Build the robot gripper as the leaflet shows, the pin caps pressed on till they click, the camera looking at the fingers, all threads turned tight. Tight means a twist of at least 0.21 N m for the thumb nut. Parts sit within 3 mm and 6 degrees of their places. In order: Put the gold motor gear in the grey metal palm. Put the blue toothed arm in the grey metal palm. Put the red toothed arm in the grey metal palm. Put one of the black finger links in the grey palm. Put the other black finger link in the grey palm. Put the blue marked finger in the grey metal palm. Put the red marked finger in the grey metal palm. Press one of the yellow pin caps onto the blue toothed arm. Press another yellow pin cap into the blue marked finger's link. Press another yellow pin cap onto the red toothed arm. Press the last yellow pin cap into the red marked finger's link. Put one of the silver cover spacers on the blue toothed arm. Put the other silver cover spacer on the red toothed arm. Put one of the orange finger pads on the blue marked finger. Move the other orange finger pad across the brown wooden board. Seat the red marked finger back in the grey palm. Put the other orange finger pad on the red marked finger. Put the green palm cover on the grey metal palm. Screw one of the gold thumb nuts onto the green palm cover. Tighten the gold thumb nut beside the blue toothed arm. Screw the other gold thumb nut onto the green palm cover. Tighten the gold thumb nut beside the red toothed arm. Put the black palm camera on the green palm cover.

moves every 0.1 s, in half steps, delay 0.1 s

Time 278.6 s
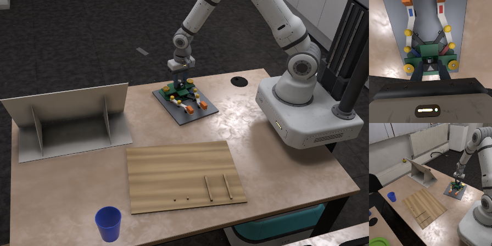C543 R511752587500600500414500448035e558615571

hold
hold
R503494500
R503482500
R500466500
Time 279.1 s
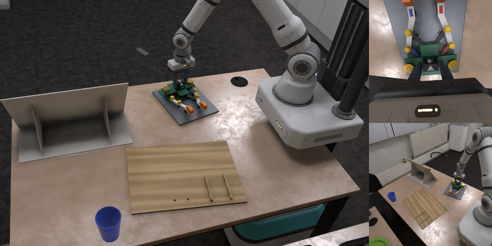C543 R511752587500600500414500448043e558615571

R500448500
R500434500499500501537
R500420500
R500418500500500500500
R499424501
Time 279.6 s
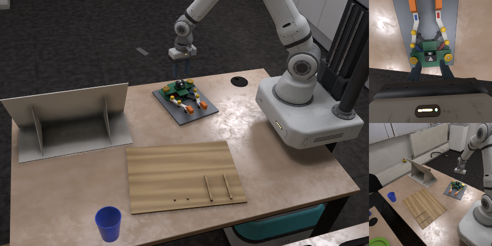C543 R511736587499600500414499448051e566607569

R500442500
R500458500
R500476500
hold
hold
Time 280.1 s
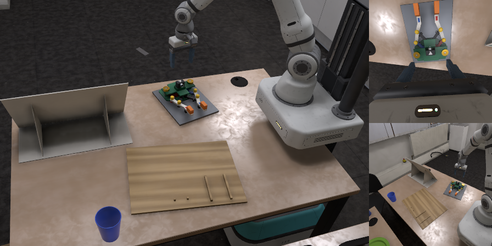C543 R511725587500600500414500448080e575602566

hold
hold
hold
hold
hold
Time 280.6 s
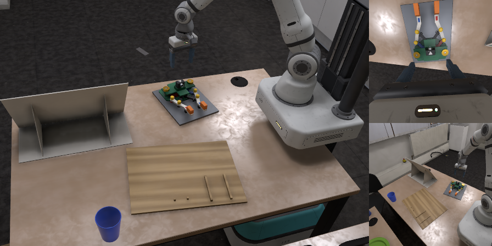C543 R511725587500600500414500448080e574602566

hold
hold
hold
hold
hold
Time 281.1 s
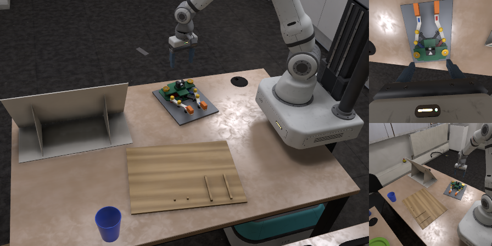C543 R511725587500600500414500448080e574602566

done
